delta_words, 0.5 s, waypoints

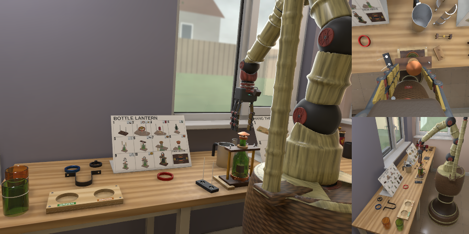R 320 210 1125, -2 100 2, 94 1 34, 68. Base. Camera 486, 1 16 99, 100 -6 0

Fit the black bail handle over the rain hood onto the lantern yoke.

R left 182 up 7 near 19 tipaway 11 cw 29 tipleft 15 open 30 B500500500
